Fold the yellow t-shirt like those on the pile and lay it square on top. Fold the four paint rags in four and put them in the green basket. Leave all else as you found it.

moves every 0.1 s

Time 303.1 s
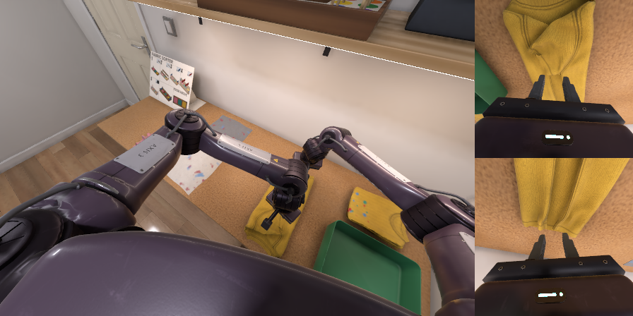C553 R581659356514596526404507527037e607581273 L546656304515598511437500578036e471566324

R491497501498485498500 L482497525500509500500
R491497501498485498500 L484497524500509499500
R491496502499485498500 L485498524501509499500e479490505
R490497502498485498500 L485498524501509500500
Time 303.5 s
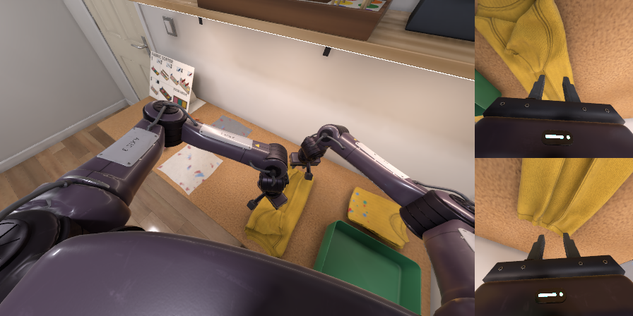C553 R578658357511596526401510504037e606579274 L539655316517598510449500586036e460562328

R490498501498486498500 L486498523500509500500
R490498501498486498500 L488498522500509499500
R491498501498485498500 L489499521501509499503
R491498501499485498500 L490500520502508500500
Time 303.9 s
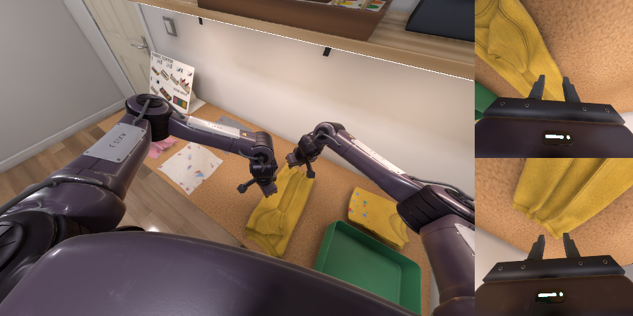C553 R574658358508597525403513481037e605578276 L534655326519598508461500592036e453559329

R490499501501485499500 L491499520502508500500
R490499501501485500500 L492499521502508500500
R491499500500485500500 L492500521502508500500
R490499501501485500500 L492500520503508500500
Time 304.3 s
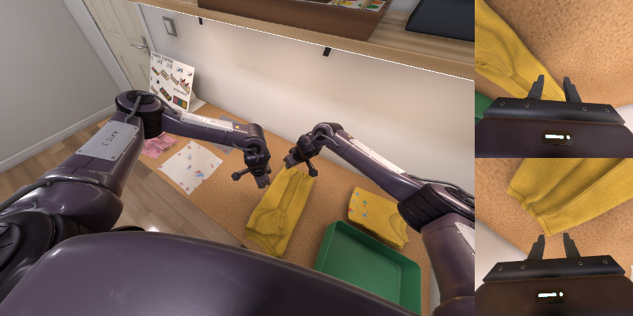C553 R570658359503596526410514459037e605577277 L531655336520598508473497596039e449558329

R490499501501485499503e498495505 L492500520503508500500e496493501
R490499501501485499500 L493500519502508499500
R489499501501485500500 L494499520502508499500
R489499501500486500500 L494500519503508500500
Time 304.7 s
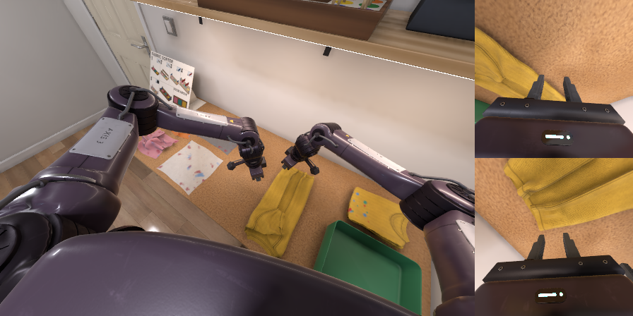C553 R566658359497596528422515439037e605575277 L528655345522597509486494599039e446555329

R489498501500485499503 L495501519503508500500
R490499501501485499500 L496501519502508500500
R490500501501485499500 L496501519502508500500
R490500500500485500500 L497501518503508499500
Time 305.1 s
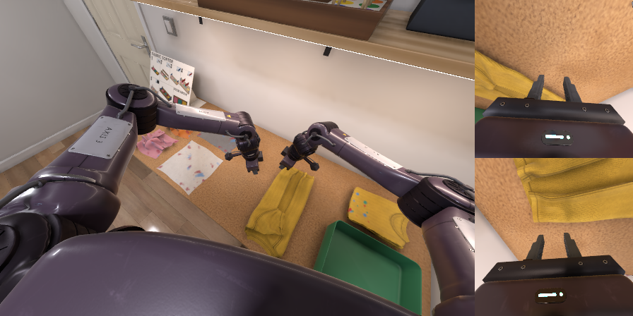C553 R561658361492596527439517423040e604574279 L527655354523597510498491600039e446554329

R489499500500486500500 L497501517503508499500
R489499501501485499500 L498501517503508500500
R489499501501485499500 L499502516503508500500
R490499501501487500500 L500502515502507500500e511500501
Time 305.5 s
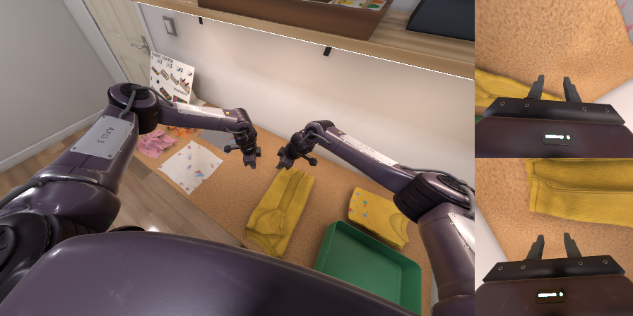C553 R556658361487596525458517411040e602573281 L526656362525596511511486598039e447554329

R491499500500488500500 L501502513502507500500e512500501
R493499499500490499500 L501501510502506500500e509500500
R494499499501492499500 L500501507501504500500
R496499499501495500500 L500500505501502500500
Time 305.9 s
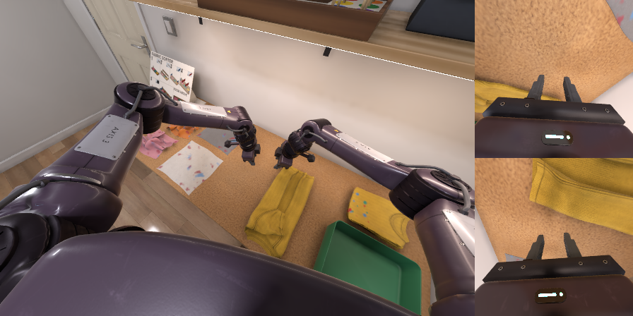C553 R553658362484596523473518406040e600572283 L526658367526596511519484597039e450554329

R497499499500497500500 L500500502501501500500
hold
R499499499
hold
hold
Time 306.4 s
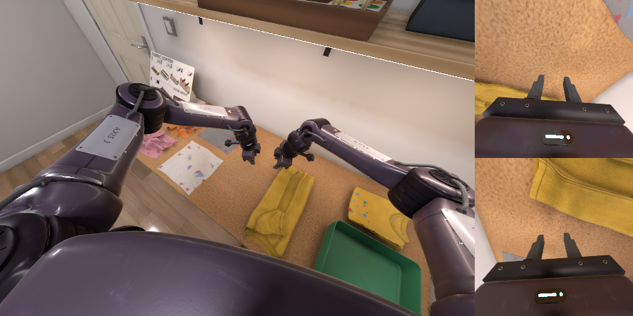C553 R552658362483596523475518405040e600572283 L527658368526596511520483597039e451554329

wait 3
R501499498
hold
hold
R499499499
B500500499
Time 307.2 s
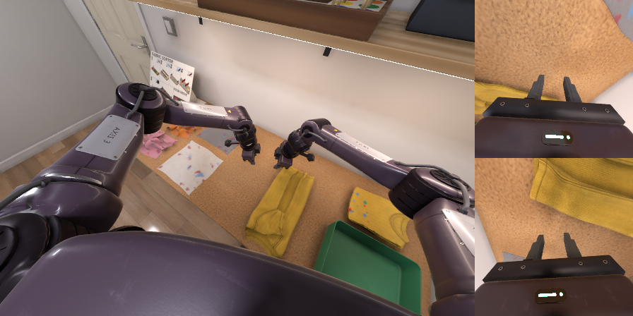C553 R553658362483596523475518405040e600572283 L527658368526596511520483597039e451554329

B502502491
B506506477
B510509460
B513512447
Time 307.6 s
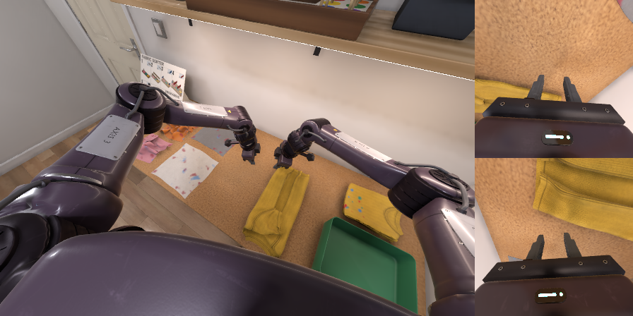C553 R553658362483596523475518405040e600572284 L527658368526596511520483597039e451554330

B516514439
B517515435
B516514435
B515513440
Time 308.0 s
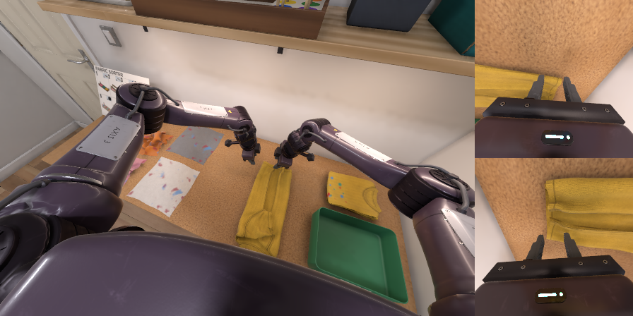C553 R553658362483596523475518405040e600572283 L527658368526596511520484597039e451554329

B513512449
B509509463
B505505479
hold
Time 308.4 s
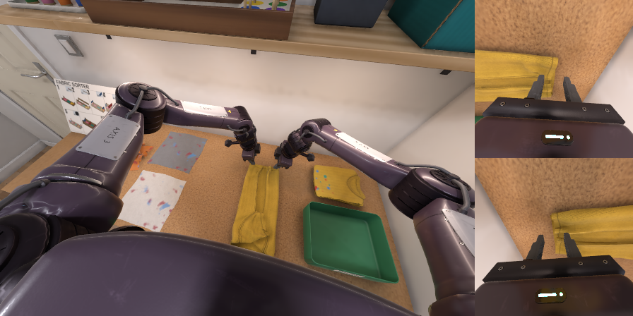C553 R552658361483596523475518405040e600572282 L526658367526596511520484597039e450554328

hold
hold
hold
hold
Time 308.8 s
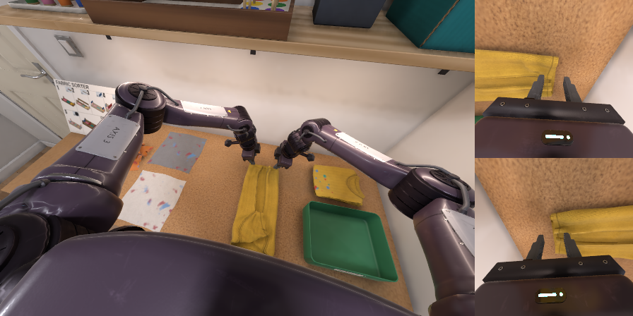C553 R553658362483596523475518405040e600572283 L527658368526596511520483597039e451554329

hold
hold
hold
R500500498499500500500 L500500499499500500500
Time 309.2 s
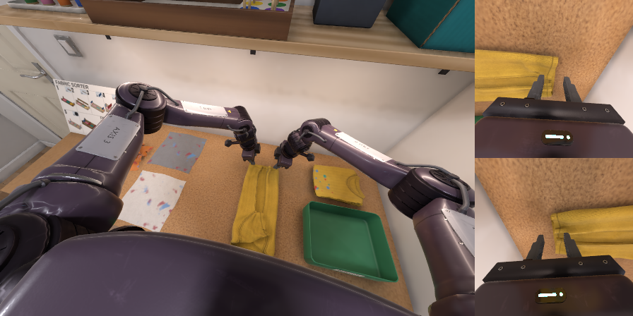C553 R553658362483596523475518405040e600572283 L527658368526596511520484597039e451554329

R500502499498500501500 L500502499498500501500
R500505500496499501500 L499505500496501501500
R500508500494499501500 L499507500494501501500
R499511501491499502500 L500511500491501502500
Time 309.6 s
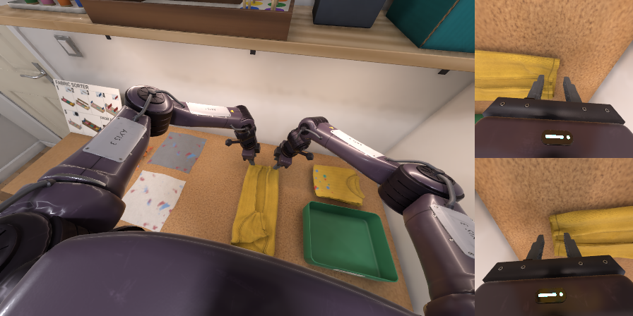C553 R553661362481597515476510403040e595572286 L526661368524597503522492597039e454556329

R500513500489499503497 L500512500490501503500
R500511499491499503500 L500511500491501502500
R500508498494499502500 L500507499494501501500
R498508496495500501500e465495511 L499506498495501501500
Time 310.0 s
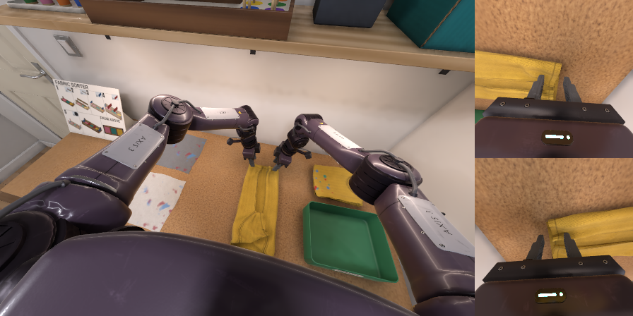C553 R552666362477597502477496403037e581572292 L527666368521597490523505597039e464560327

R496511494495500501497e463494510 L499506498495501502500
R500506497496500501500e462496508 L499506498495501502500
R503502500497499500500e465501504 L500507499
R502506500e474507500 L500511499499500500500
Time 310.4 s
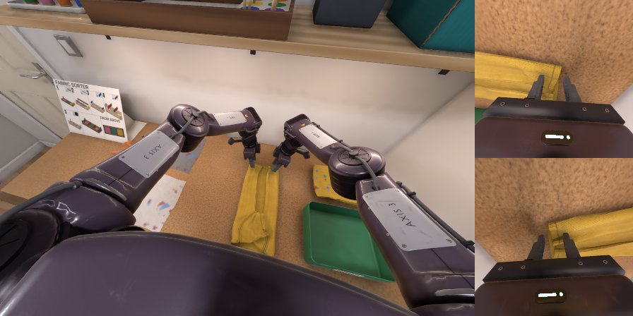C553 R553670363476597496478491403037e567570295 L527670369519597484524511596039e474564324

R500511497500500500500 L499514497
R500511495 L499511497
R500508495 L499508497
R499505495e500503499 L498505497
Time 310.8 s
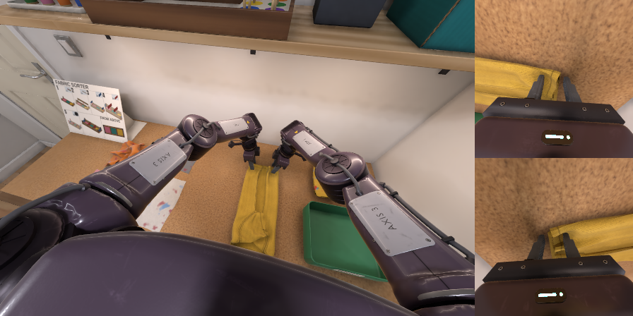C553 R552675364476597496478491403036e563574295 L527674369519597484524511596038e478570321

R500502495e503500500 L499502497
Re501502499
hold
L498502497
hold
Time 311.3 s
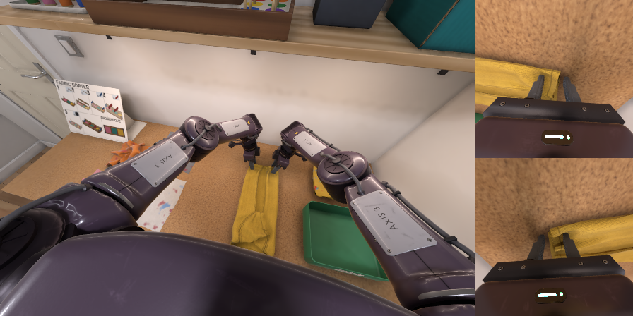C553 R553675364476597497478491403037e564574295 L527675370519597484524511596038e479570321

R500502495499500500495 L498502497500500500493
hold
hold
hold
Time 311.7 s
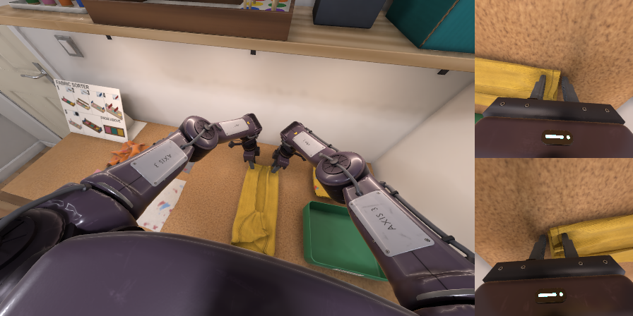C553 R553675364476597496478491403032e563574295 L527675370519597485524511596031e479570321

hold
hold
R499501495500500500493 L498502496499500500494
R499501494 L498502495
R500501494500500500494 L498501494500500500493
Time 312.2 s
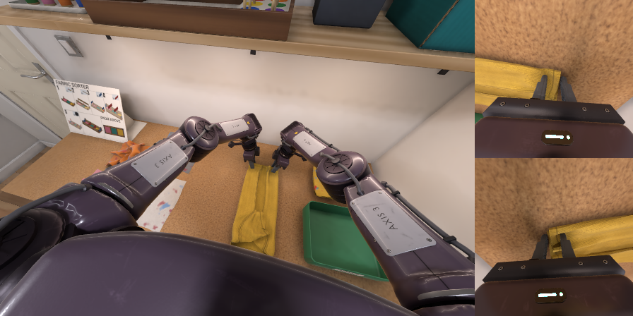C553 R553675364476597496478491403025e564573295 L527675370519597484524511596026e479570321

R499501493 L498501493
R499502493500500500493 L498501494500500500493
R499501492 L498501493
R500502493500500500496 L498502494500500500496
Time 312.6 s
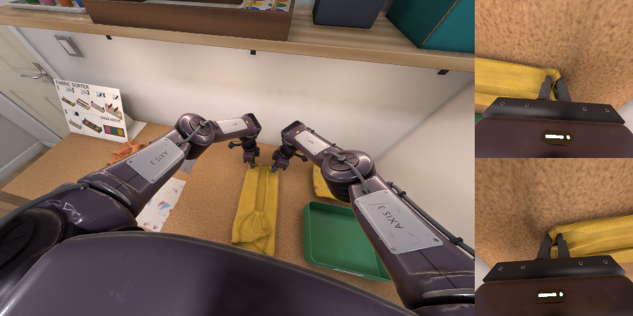C553 R552675363476597496478491403012e566573295 L527675369519597484524511596012e476569322

R499502493 L497501493
R499502493 L497502493
R499501492500500500495 L497502494500500501495
R499501491 L497501493
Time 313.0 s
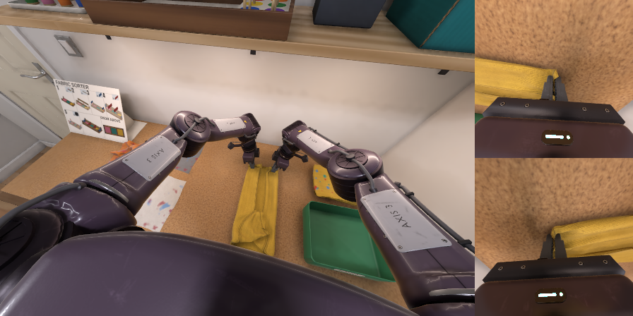C553 R552674362476597496479491403004e569571295 L526674367519597485524510596003e474568323

R500501492 L498502492
R499501492 L498502493
L497501493
R500501493
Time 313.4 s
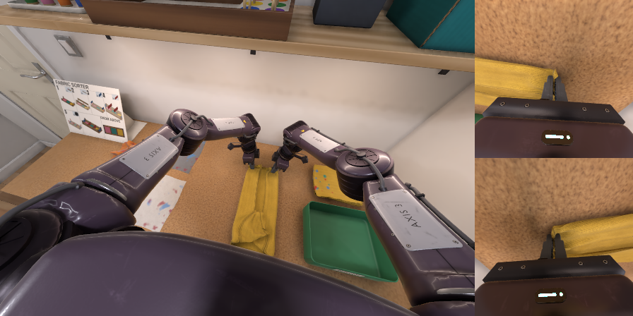C553 R551674361476597496479491403004e572571295 L526674366519597485524510596003e472567324

L498502495
hold
hold
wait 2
R500500494 L498500495500500500500
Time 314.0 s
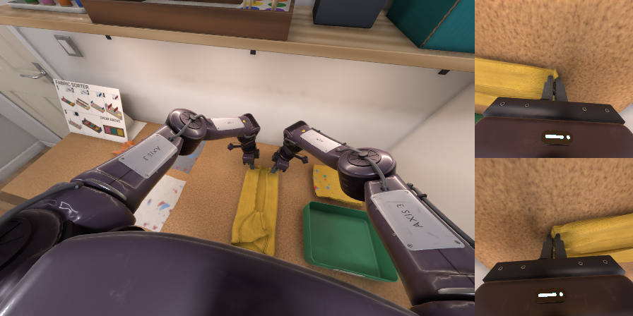C553 R552674360476597496479491403004e573570295 L526674366519597485524510596003e472567324

R500497493501501499500 L498497494501499500500
R500492492503501499500 L498492493502499499500
R500486491504500499500 L498486493504500499500e481486507
R499480489505500499500 L497480492506500499500
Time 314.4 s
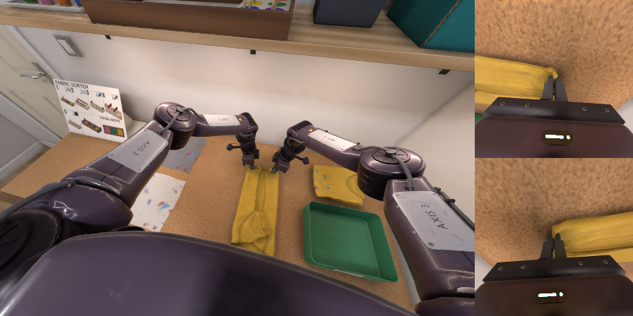C553 R551671358477597500478495403004e583567293 L526671364520597488524507597003e464563326

R498476488507501498500 L497476489507499498500
R497472486507501498500 L497472486506499498500
R496470484506501499500 L496470485506499498500
R496470483506501499500 L496470483506499498500
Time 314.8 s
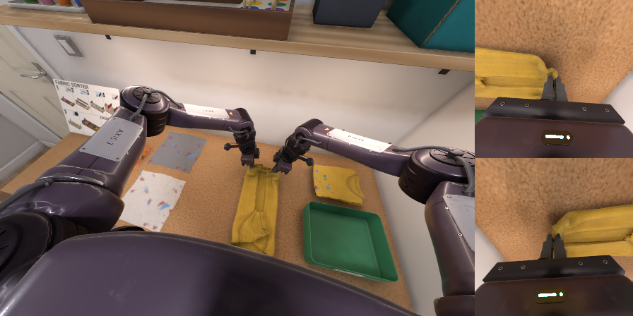C553 R550660352480597510476505403004e599560287 L524659359523597498522496597003e450555329

R496471482506500499500 L496472481506499498500
R496473479505500498500e518485489 L495474480505500499500e482484498
R495475478504501498500e515485490 L495474479505500499500
R495477477503500499500 L495476477
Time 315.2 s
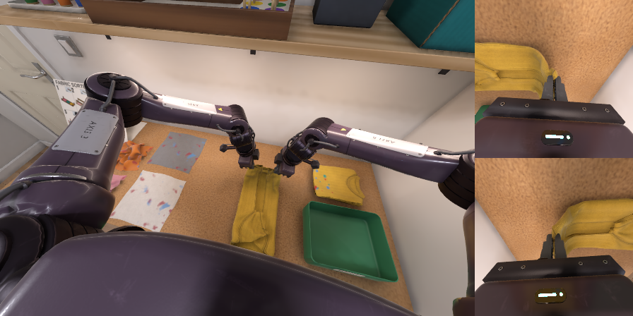C553 R548647344482597519476514404004e609554281 L522647350525596507521487597003e439547328

R495478477501500500500 L495478476
R495481477 L495481477
R495485478 L495485479
R496488482 L495488482
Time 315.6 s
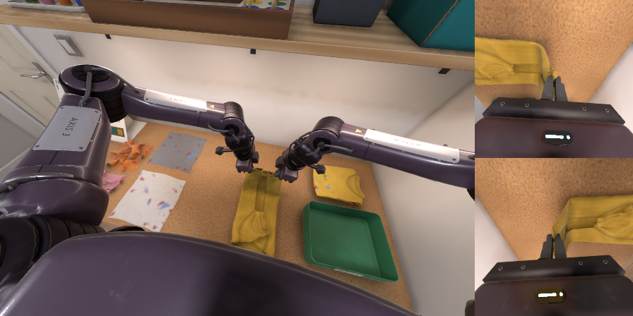C553 R546639335482596520475515404004e614550277 L520639341526596508521487597003e434544327

R496491485 L496491485
R498494489 L498494489
R499496493 L499496493e501496500
R499498497 L499498497
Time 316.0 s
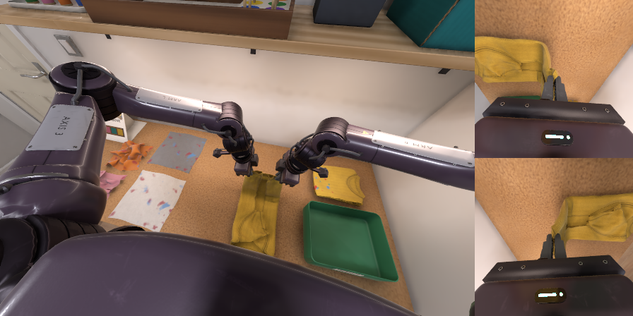C553 R545636330482596519475515404004e616549275 L519636336525596507521487597003e432542327

hold
hold
hold
hold
L500500498
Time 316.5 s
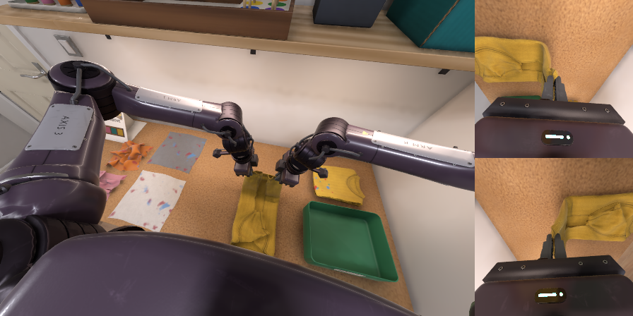C553 R545636330482596519476515404004e615549275 L519636336526596507521487597003e432542327

hold
hold
L500499499
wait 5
B495500500
